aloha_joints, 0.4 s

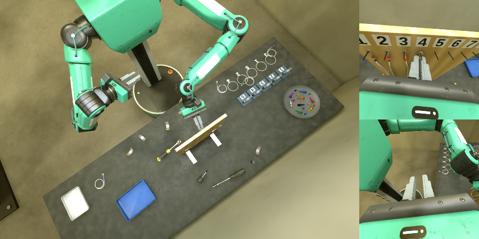R joints 53 35 -16 120 -58 94 -25, 420 -135 550, -27 84 -48, 95 31 1, 16. L joints 80 21 -87 100 26 -72 -103, 715 -16 350, 82 -15 -55, -18 -98 0, 4. Torso joints 788. Base. Camera 818 -134 1183, -22 7 -97, 57 82 -8
[1.402, 0.367, -1.522, 1.741, 0.460, -1.262, -1.798, 0.03, 0.931, 0.615, -0.274, 2.086, -1.009, 1.649, -0.444, 0.15, 0.788, 0.000, 0.000, 0.000]

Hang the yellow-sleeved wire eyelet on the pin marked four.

[1.402, 0.368, -1.522, 1.741, 0.462, -1.261, -1.800, 0.14, 0.931, 0.615, -0.274, 2.086, -1.009, 1.649, -0.444, 0.15, 0.788, 0.000, 0.000, 0.000]
